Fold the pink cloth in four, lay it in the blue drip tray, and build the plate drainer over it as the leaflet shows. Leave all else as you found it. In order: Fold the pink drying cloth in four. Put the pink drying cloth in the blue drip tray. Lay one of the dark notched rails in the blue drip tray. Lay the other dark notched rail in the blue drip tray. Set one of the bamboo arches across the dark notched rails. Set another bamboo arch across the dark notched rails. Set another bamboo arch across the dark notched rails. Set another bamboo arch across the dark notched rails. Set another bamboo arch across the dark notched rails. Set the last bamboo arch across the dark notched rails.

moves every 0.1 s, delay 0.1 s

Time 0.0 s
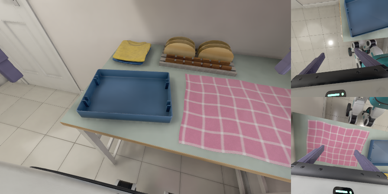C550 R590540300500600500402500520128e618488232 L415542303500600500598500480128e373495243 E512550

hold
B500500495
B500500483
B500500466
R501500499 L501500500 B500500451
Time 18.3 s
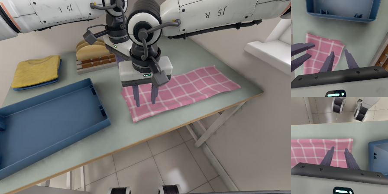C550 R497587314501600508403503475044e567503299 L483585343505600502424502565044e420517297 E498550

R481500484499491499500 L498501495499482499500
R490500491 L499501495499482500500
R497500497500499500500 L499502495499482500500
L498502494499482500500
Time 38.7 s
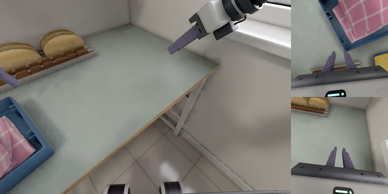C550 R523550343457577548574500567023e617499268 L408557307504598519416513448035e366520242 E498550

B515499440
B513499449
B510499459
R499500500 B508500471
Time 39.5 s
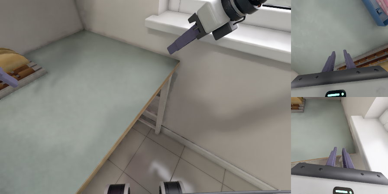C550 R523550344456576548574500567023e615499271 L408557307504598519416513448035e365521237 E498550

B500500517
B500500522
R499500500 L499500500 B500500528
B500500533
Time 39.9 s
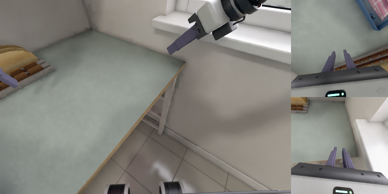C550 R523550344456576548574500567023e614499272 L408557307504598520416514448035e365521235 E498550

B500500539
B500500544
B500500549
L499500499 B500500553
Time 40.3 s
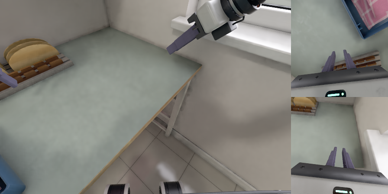C550 R522550344457576548574500567023e614499273 L408557307504598520416514448035e364521234 E498550

B500500557
R499500500 B500500562
B500500566
B500500569
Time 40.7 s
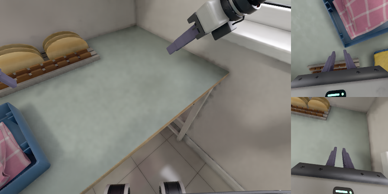C550 R522550344457576548574500567023e613499274 L407557306504598520416514448035e364521233 E498550

B500500572
B500500575
B500500578
B500500580
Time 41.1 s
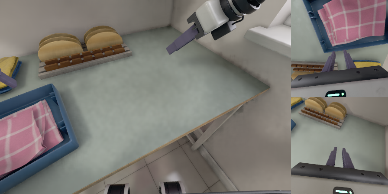C550 R522550344457577548574500567023e613499275 L407557306504598520416514448035e364521233 E498550

B500500581
B500500582
B500500583
B500500584
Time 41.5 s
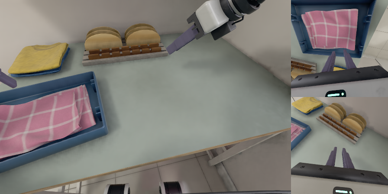C550 R522550344457577548574500567023e613499275 L407557306504598520416514448035e364521232 E498550

B500500584
B500500583
B500500582
B500500581
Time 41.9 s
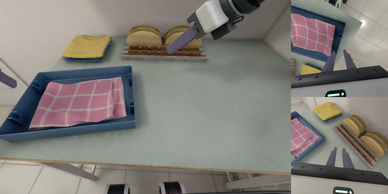C550 R522550344457577547574500567023e613499275 L407557306504598520416514448035e364521232 E498550

B500500580
B500500578
B500500575
B500500572
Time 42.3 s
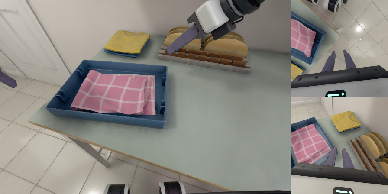C550 R522550344457577548574500567023e613499274 L407557306504598520416514448035e364521233 E498550

B500500569
B500500566
B500500562
B500500557
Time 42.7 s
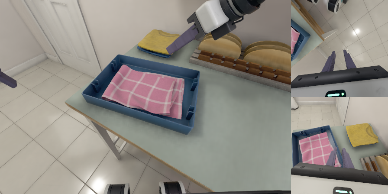C550 R522550344457577548574500567023e613499274 L407557306504598520416514448035e364521234 E498550

B500500553
B500500549
R501500500 B500500544
B500500538
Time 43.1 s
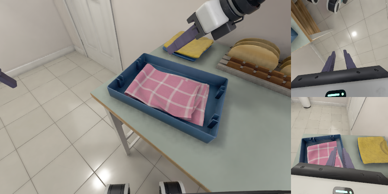C550 R522550344457577548574500567023e614499273 L407557306504598520416514448035e364521235 E498550

L501500501 B500500533
B500500528
B500500522
B500500516
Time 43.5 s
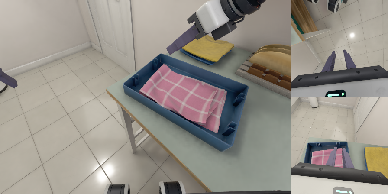C550 R522550344457576548574500567023e615499272 L408557307504598520416514448035e365521236 E498550

R501500500 L501500500 B500500510
B500500505
hold
hold
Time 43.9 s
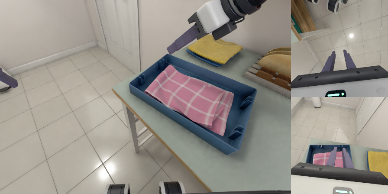C550 R523550344457576548574500567023e615499271 L408557307504598520416514448035e365521237 E498550

E499499
E488486
E465459
E436426
E412398
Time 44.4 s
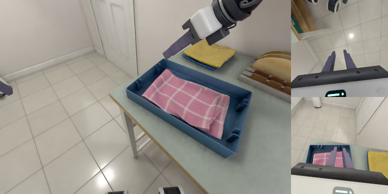C544 R513552344453576544568500573023e611501279 L402559297502598520420514441035e365523224 E493544

E401386
E405391
E425414
E455448
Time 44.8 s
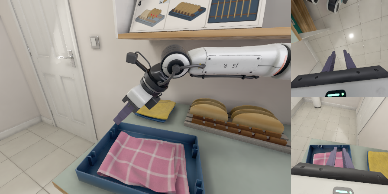C517 R466563336439576521533500594023e582512316 L383570248494598519451514414035e379533167 E469517

hold
hold
hold
hold
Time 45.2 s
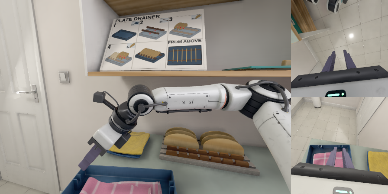C510 R454566331437576514522500598023e572515325 L381573235492598518461514409035e386536154 E463510

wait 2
E500503
E500521
E500550
E500579
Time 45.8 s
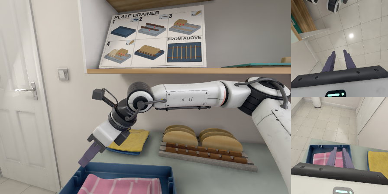C515 R454564331437576514522500598023e572513325 L381571235492598518461514409035e386535154 E463515

E500593
E500586
E500559
hold
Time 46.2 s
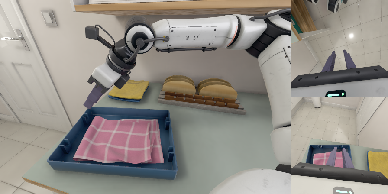C536 R454555333437576514522500597023e572504326 L381562237492598518460514409035e386526156 E463536

hold
hold
hold
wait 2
R511502504
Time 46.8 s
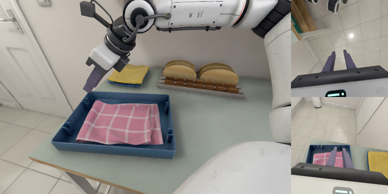C538 R454554334437576514522500597023e572503327 L381561238492598518460514409035e385525156 E463538

R523503508
R535505511
R543506514
R547507516
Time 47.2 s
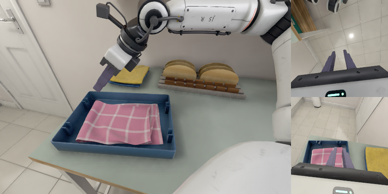C538 R466556337437576514522500597023e586512325 L381561238492598518460514409035e386525156 E463538

R548507516
R549506516
R549504516
R548503516500500498500
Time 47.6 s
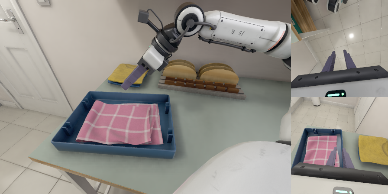C538 R488559345437576514522500597023e603527317 L381561238492598518460514409035e386525156 E463538

R548503517
R549503517
R549502517
R549501517499501498500
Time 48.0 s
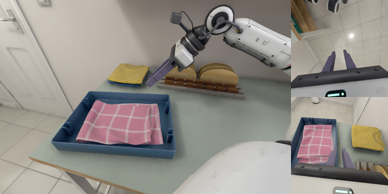C538 R509560352437576514522500597023e613539308 L381561238492598518460514409035e385525156 E463538

R549501518e509521486
R549502517e506522488
R549502517500500498500
R549504517500500497500
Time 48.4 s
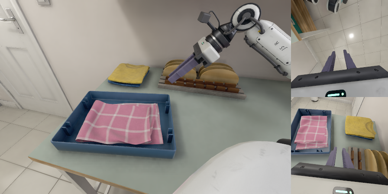C538 R531561359438577514523500597023e616549302 L381562238492598518460514409035e386525156 E463538

R549507516499501497500
R548509515499501496500
R545511513499501496500e501506497
R536511510500502496500e500505499
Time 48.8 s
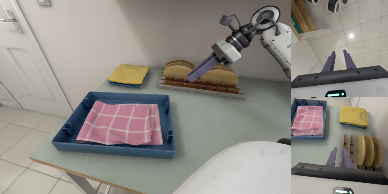C538 R552564366441580514524501597023e618552299 L381562238492598518460514409035e385525156 E463538

R525509507500502496500e501502498
R513504503
hold
hold
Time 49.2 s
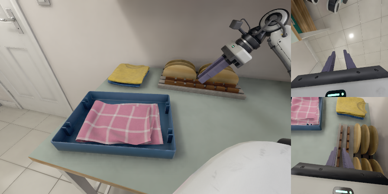C538 R561567368444582514525500597023e618553298 L381561238492598518460514409035e386525156 E463538

hold
hold
hold
R499500501
hold
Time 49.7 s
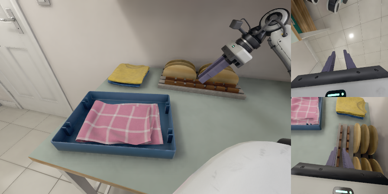C538 R561567368445582515525500597023e618552298 L381561238492598518460514409035e386525156 E463538

hold
hold
R500507500500499500500
R500515500
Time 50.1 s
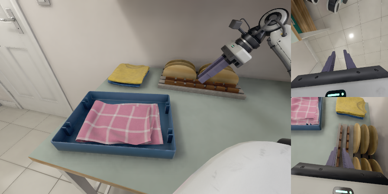C538 R561568368445582514525500597023e618553298 L381561238492598518460514409035e386525156 E463538

R501518500
R500516500500499500500
R500509500
hold
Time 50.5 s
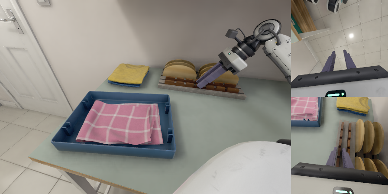C538 R561574368444582514523500597023e619554296 L381561238492598518460514409035e385525156 E463538

hold
R500500500500500500477
hold
hold
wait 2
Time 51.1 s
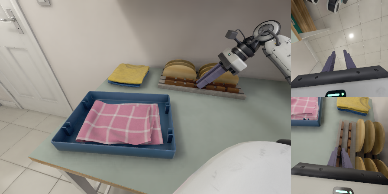C538 R561574368444582513523500597010e619554296 L381561238492598518460514409035e386525156 E463538

hold
R500498500
R500489499e497500505
R497479498
R486479492
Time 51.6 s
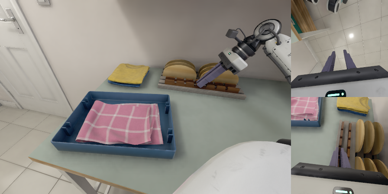C538 R561571368444582514524500597009e618554298 L381562238492598518460514409035e385525156 E463538

R475484485
R465490480
R458494477500499501500e498499504
R454495477
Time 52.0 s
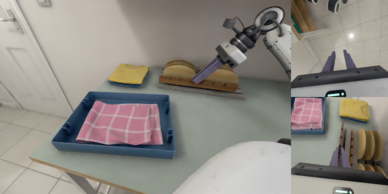C538 R548565361445582514524499597009e617552299 L381562238492598518460514409035e385525156 E463538

R452493480500499501500
R452492482
R452490484500499501500
R451490485500498501500
